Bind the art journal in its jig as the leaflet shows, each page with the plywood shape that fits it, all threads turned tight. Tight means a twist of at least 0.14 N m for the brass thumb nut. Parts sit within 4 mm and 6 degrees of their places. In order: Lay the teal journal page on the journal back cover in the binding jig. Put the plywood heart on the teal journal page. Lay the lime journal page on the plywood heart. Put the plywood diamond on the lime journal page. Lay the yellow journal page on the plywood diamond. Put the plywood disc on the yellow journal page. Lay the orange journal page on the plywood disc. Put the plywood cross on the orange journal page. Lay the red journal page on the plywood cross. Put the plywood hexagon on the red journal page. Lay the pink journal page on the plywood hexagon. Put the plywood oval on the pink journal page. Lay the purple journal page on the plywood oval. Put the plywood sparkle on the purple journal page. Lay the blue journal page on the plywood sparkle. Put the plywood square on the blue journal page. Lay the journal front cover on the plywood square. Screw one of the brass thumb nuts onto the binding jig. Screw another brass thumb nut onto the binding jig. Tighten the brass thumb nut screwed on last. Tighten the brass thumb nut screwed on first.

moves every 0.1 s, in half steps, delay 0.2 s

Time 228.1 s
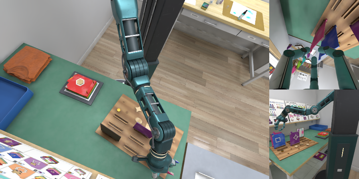C563 R553671241540588475553500585027t500478652i519511653m481511653e517622332

hold
R499514502
R498528506500498500500
R498542506
R499544502t500503500i497498500m503498500
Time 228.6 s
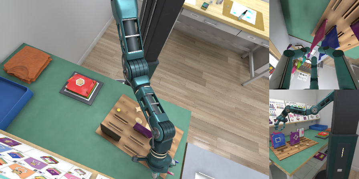C563 R553673241540588475552500585027t500478652i519511653m481511653e517622332

R501540498t500505500i495497500m505497500
R499530498t500505500
R499516498t500505500i495497500m505497500
R498506499t500505500i495497500m505497500
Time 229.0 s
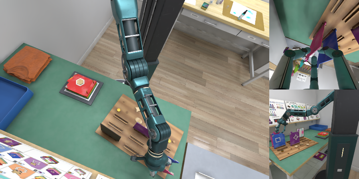C563 R553681241540588476552500586020t500482652i516509653m484509653e517622332

Rt500505500i495497500m505497500
Rt500505500i495497500m506497500
Rt500505500i495497499m506497499
Rt500500499i495497499m506497499
